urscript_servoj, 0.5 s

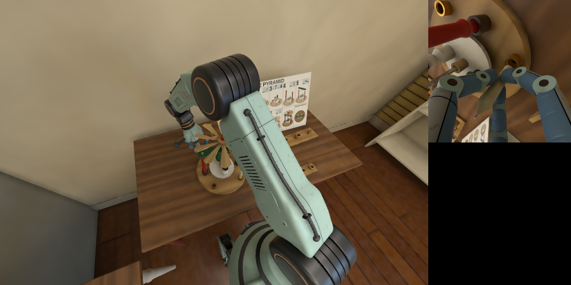R joints -17 43 86 -9 69 24, 436 105 91, -38 -24 -90, 93 -7 -37, 9, tips 0 -12 146, 10 5 146, -13 7 146. Torso joints 284. Base. Camera 40 186 725, 55 -19 -81, -33 -94 0
servoj([-0.2903, 0.7521, 1.5085, -0.1645, 1.2098, 0.4138])
rq_move(239)
set_thumb([0.000, -0.012, 0.146])
set_index([0.010, 0.005, 0.146])
set_middle([-0.013, 0.007, 0.146])
set_torso([0.284])
set_base([0.000, 0.000, 0.0000])

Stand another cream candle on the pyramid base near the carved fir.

servoj([-0.2900, 0.7596, 1.5023, -0.1554, 1.2140, 0.4047])
rq_move(255)
set_thumb([-0.001, -0.005, 0.143])
set_index([-0.001, 0.004, 0.141])
set_middle([0.003, -0.001, 0.136])
set_base([0.000, 0.000, -0.0001])
